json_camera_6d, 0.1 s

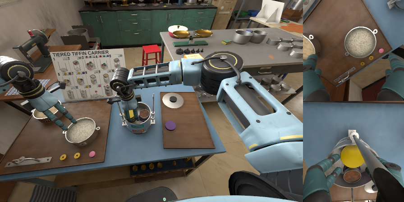R -89 58 588, 7 59 80, -12 -79 60, 63, tips 18 -39 131, 19 40 131, -19 38 131, -19 -38 131. L -385 63 488, 0 67 74, 84 41 -37, 112, tips 19 82 121, 19 -84 120, -19 -84 120, -19 84 120. Base. Head -15 48. Camera 582, 0 -67 -75
{"right": {"position": [-0.089, 0.058, 0.588], "rotation": [-0.990, 0.138, -0.011, -0.117, -0.792, 0.599], "gripper": 0.063, "thumb": [0.018, -0.039, 0.131], "index": [0.019, 0.040, 0.131], "middle": [-0.019, 0.038, 0.131], "ring": [-0.019, -0.038, 0.131]}, "left": {"position": [-0.385, 0.063, 0.488], "rotation": [0.550, -0.621, 0.559, 0.835, 0.409, -0.367], "gripper": 0.112, "thumb": [0.019, 0.082, 0.121], "index": [0.019, -0.084, 0.120], "middle": [-0.019, -0.084, 0.120], "ring": [-0.019, 0.084, 0.120]}, "base": [0.000, 0.000, 0.000], "head": [-0.258, 0.839]}

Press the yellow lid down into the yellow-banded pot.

{"right": {"position": [-0.090, 0.052, 0.581], "rotation": [-0.990, 0.138, -0.011, -0.117, -0.792, 0.599], "gripper": 0.062, "thumb": [0.018, -0.039, 0.131], "index": [0.019, 0.039, 0.131], "middle": [-0.019, 0.039, 0.131], "ring": [-0.019, -0.039, 0.132]}, "left": {"position": [-0.385, 0.063, 0.488], "rotation": [0.550, -0.620, 0.560, 0.835, 0.410, -0.366], "gripper": 0.112, "thumb": [0.019, 0.084, 0.119], "index": [0.019, -0.084, 0.120], "middle": [-0.019, -0.084, 0.120], "ring": [-0.019, 0.084, 0.120]}, "base": [0.000, 0.000, 0.000], "head": [-0.258, 0.839]}
